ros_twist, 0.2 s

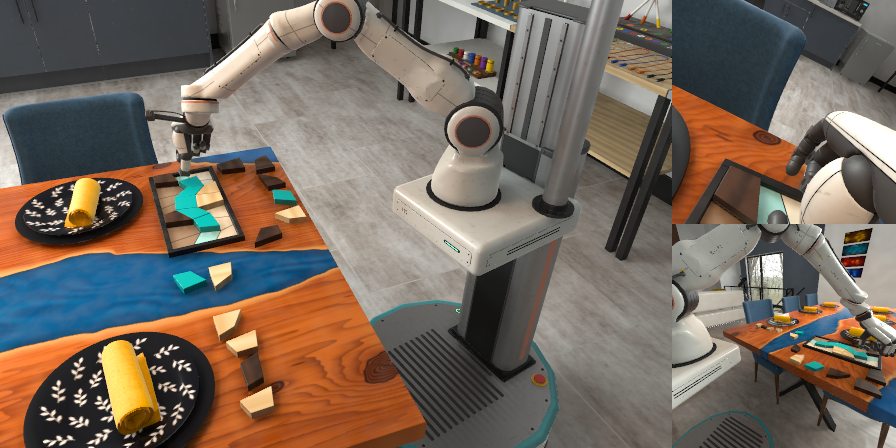R 532 -614 40, 19 -5 -98, -26 -97 0, 30, tips 23 31 156, 23 102 157, 9 62 106, -14 57 94, -30 56 85. Base. Camera 897 762 798, -44 -69 -57, -84 54 0

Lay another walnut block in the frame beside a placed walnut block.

twist: {linear: {x: -0.237, y: 0.017, z: -0.001}, angular: {x: 0.06, y: 0.32, z: 0.10}}
gripper: {position: 0.030}
thumb: {thumb_x: 0.000, thumb_y: 0.000, thumb_z: 0.000}
index: {index_x: 0.000, index_y: 0.000, index_z: 0.000}
middle: {middle_x: 0.000, middle_y: 0.000, middle_z: 0.000}
ring: {ring_x: 0.000, ring_y: 0.000, ring_z: 0.000}
little: {little_x: 0.000, little_y: 0.000, little_z: 0.000}
cmd_vel: {linear: {x: 0.000, y: 0.000}, angular: {z: 0.00}}
